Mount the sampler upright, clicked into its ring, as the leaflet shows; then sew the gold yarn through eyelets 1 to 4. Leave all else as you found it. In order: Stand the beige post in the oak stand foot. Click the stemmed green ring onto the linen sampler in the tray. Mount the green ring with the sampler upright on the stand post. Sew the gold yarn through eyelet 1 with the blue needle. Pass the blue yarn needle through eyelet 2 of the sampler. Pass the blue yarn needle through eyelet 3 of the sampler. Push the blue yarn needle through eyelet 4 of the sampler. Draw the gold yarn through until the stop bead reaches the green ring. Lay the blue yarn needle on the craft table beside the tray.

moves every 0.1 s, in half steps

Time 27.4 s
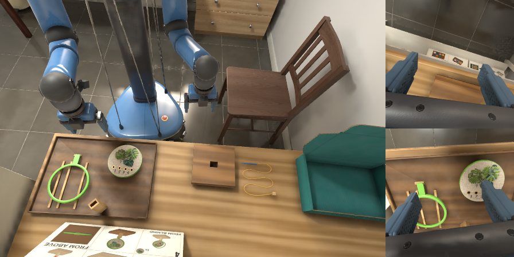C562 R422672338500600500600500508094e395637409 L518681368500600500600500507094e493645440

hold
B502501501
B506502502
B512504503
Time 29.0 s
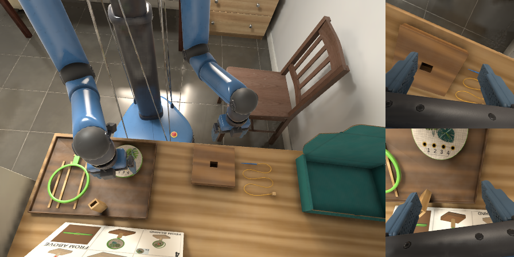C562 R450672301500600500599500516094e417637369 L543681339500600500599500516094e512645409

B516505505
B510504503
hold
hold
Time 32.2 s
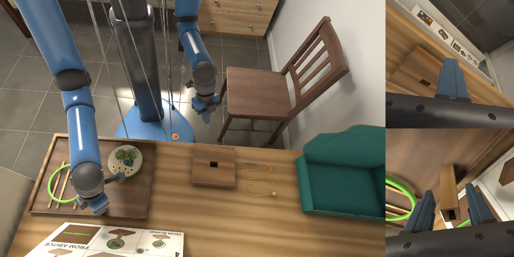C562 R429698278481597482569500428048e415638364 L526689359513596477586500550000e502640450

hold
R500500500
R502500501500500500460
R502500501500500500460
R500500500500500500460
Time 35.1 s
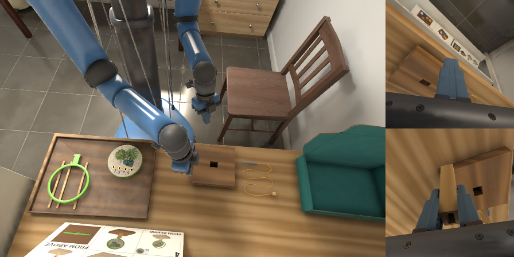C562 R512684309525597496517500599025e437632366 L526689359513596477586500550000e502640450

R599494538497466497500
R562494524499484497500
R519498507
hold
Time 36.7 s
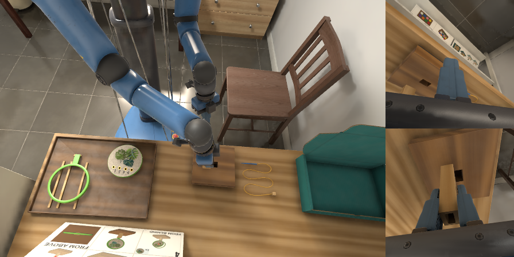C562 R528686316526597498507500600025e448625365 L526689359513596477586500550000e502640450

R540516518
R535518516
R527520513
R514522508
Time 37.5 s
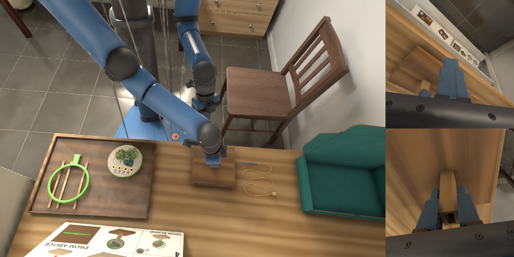C562 R535698319526597498507500600025e456618363 L526689359513596477586500550000e502640450

R500508500
hold
hold
R500500500500488500500
R500500500500478500500
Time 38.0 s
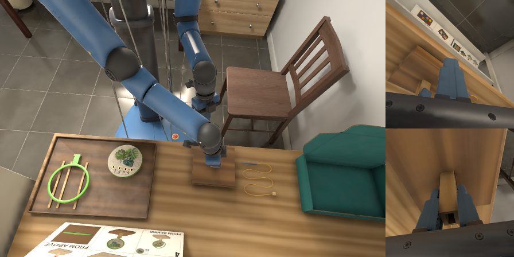C562 R535698319526597498506501600025e457617363 L526689359513596477586500550000e502640450

R500500500500474500500
R500500500499468502500
R499500502499466502500
R499500502500468500500
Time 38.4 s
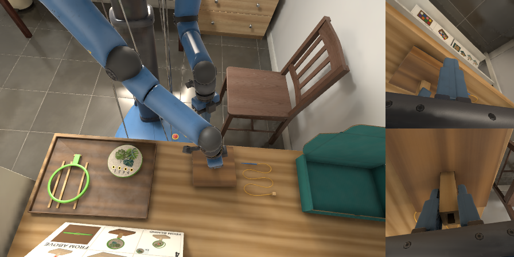C562 R535698319525597503489500599026e459614360 L526689359513596477586500550000e502640450

R499500502498478499500
hold
hold
R499500502500494500521
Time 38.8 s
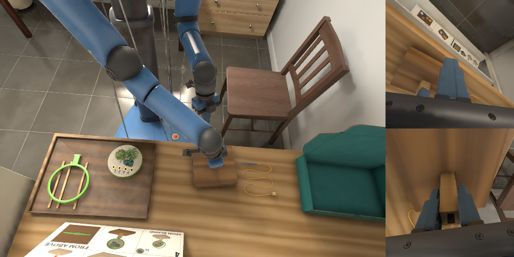C562 R535698319525597505479500598027e460613359 L526689359513596477586500550000e502640450

hold
hold
hold
R500498500
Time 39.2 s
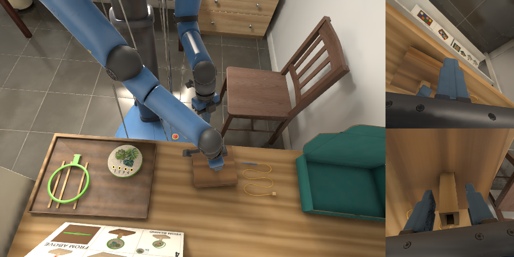C562 R535698319525597506477500597048e460612359 L526689359513596477586500550000e502640450

hold
hold
hold
R498494499
R493470497
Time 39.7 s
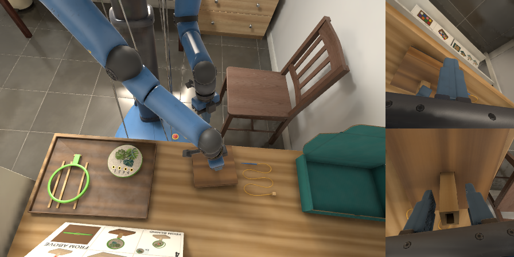C562 R535697319525597506477500597048e459613359 L526689359513596477586500550000e502640450

R484444496
R467442498499506502514
R439460502501520503500
R413482503505534504500
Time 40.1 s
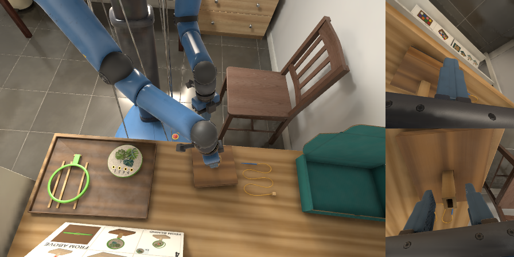C562 R528686319524597504483500599048e449624364 L526689359513596477586500550000e502640450

R395500504506544507500
R386508505505548508500
R386510507505550508500
R386512507505550508500
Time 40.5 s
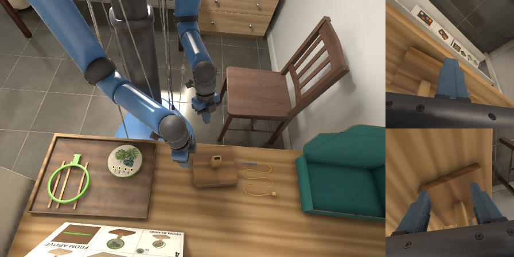C562 R504687320520598500518496598062e432636373 L526689358513596477586500550000e502640450

R386512507505548508500
R386510507506548507500
R384510506506550507500
R384512506505550508500
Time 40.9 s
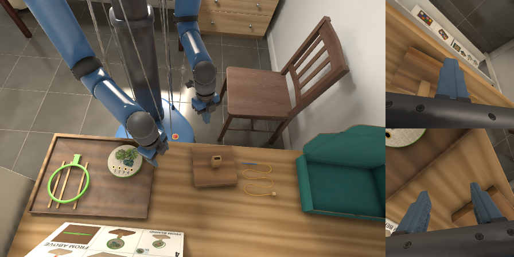C562 R478689321515599498553494584062e418643382 L526689359513596477586500550000e502640450

R386512507505550508500
R386510507506552507500
R386510507506552507500
R386510507503550508500
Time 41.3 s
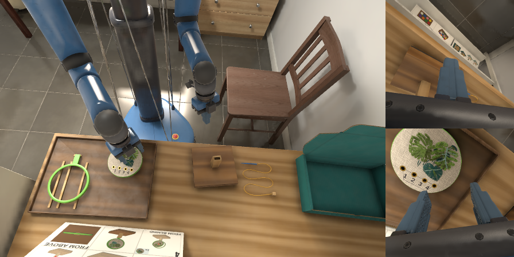C562 R453691322509600497582494557062e407645392 L526689359513596477586500550000e502640450

R386510507503550508500
R388510508504552506500
R388510508504552506500
R388510508503548508500
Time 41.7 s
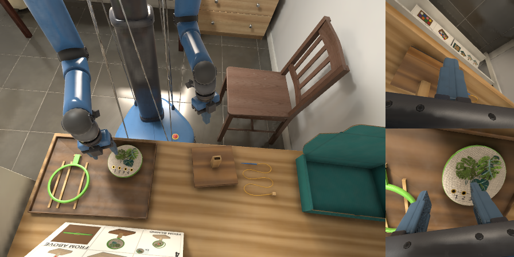C562 R428693324504600498598496522062e402646401 L526689359513596477586500550000e502640450

R389510509503544508500
R388510508504534506500
R384510506503520503500
R410508506501508503500
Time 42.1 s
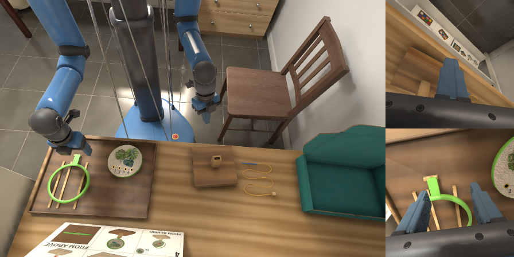C562 R403695326501600500600499497062e402646405 L526689359513596477586500550000e502640450

R456504502
R489502500499500502500
R501500498
hold
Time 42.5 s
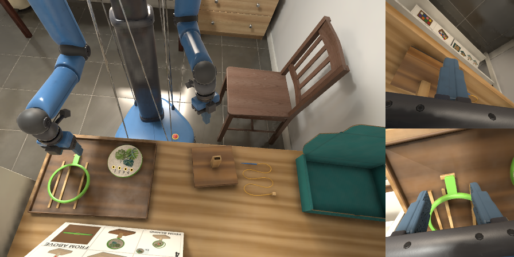C562 R398696326500600500600500496062e403646405 L526689359513596477586500550000e502640450

hold
hold
R498500499
hold
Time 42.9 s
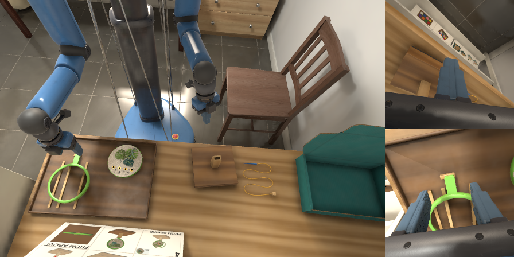C562 R398696326500600500600500496062e403646405 L526689359513596477586500550000e502640450

hold
R500500500
hold
R501504498500500500476
R501520492
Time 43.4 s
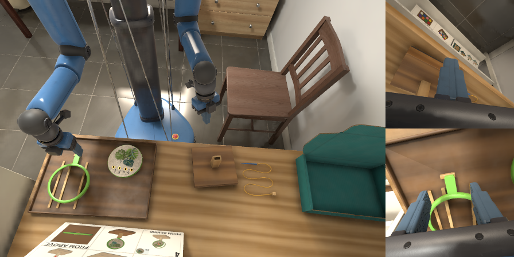C562 R398697325500600500600500496062e403646405 L526689359513596477586500550000e502640450

R499538487500502500500
R499546485
R501544487
R500540494500500500500
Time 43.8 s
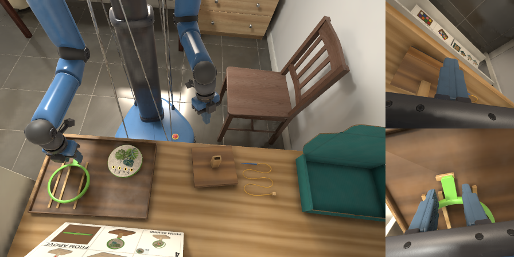C562 R398707322500600500600500495038e402646402 L526689358513596477586500550000e502640450

R501534498
R500520500
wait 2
R500498500500500500462
hold
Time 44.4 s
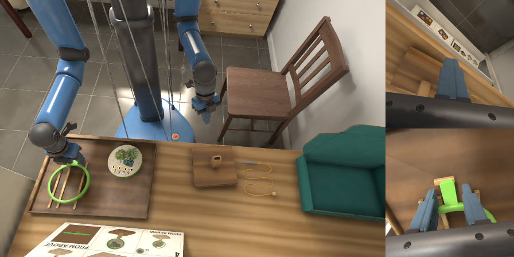C562 R398710322500600500600500495038e402646402 L526689359513596477586500550000e502640450

R500500500
hold
hold
hold
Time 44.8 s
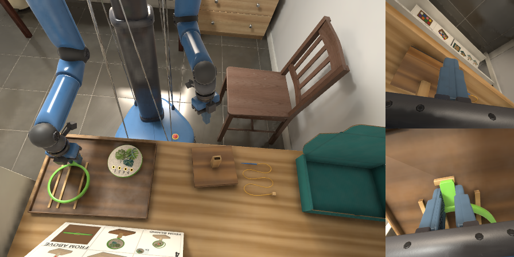C562 R398710322500600500600500495019e402646402 L526689359513596477586500550000e502640450

hold
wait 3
R504476500500492500500 L455504485500524500500
R511454498500478500500 L408510471500546500500
R524466492500454500500 L393510467497552501500
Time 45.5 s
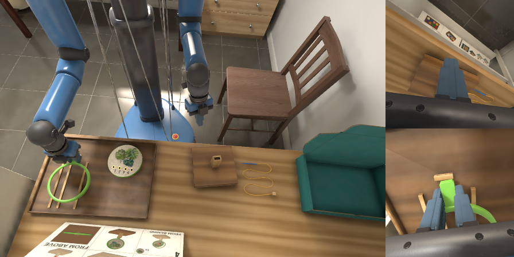C562 R399705322500600500600500503019e402646402 L516690355509596475594500535000e507641449

R537486488500430500500 L393510467497552501500
R544498485500414500500 L391510466499552502500
R548502482500406500500 L391510466499552502500
R550502483500402500500 L391510466497552501500
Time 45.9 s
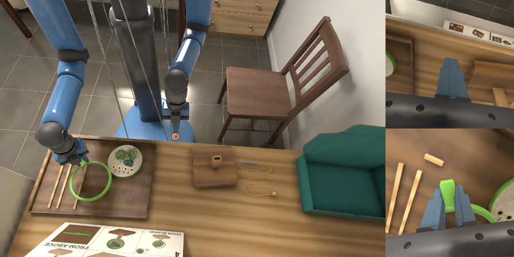C562 R408704319499600500579501561019e402646399 L492692348499596473600500496000e515643440

R551502485501402498500 L391510466497552503500
R551502485501402498500 L390510468497552503500
R551502485500402500500 L390510468497552503500
R551502485500402500500 L390510468497552503500
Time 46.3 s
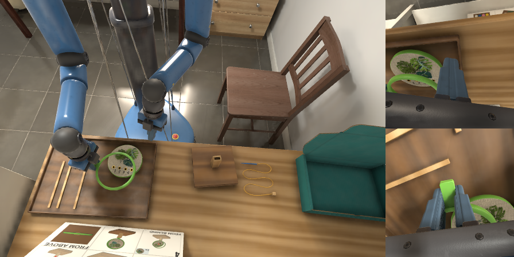C562 R418705316500600500525500597019e404646394 L471695341489596473593500462000e513646427

R549500485500402500500 L399508472497548501500
R549500485500402500500 L437504484499530502500
R551502485501402498500 L479500494
R551502485501402498500 L498500499499502502500
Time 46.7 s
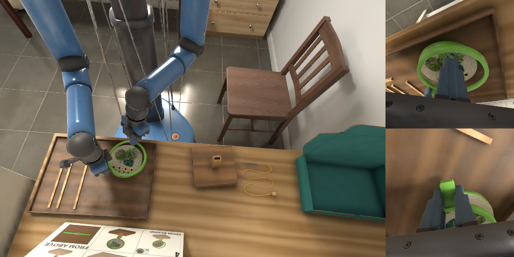C562 R431705312500600500443500582019e406645388 L454696336481595476579500438000e508646418

R551500485500402500500
R551500483500402500500
R546502486500408500500
R527502491501444498500
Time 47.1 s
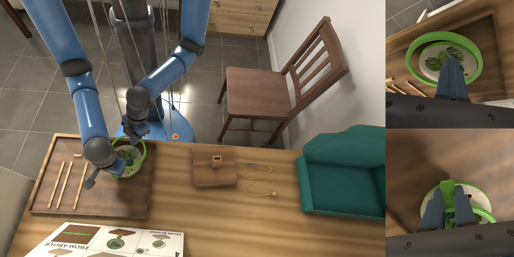C562 R442706309499600500403499523019e410644382 L454696337480595476578500438000e508646418

R508500497501480498500 L498498499
hold
hold
hold
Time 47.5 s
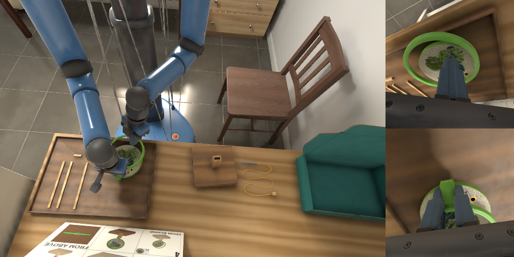C562 R443706309500600500401500514019e410644381 L454696336480595476578500438000e508646418

hold
R498506478 L480516503
R494512459498502499500 L458532508
R495514464 L458536508501500498500
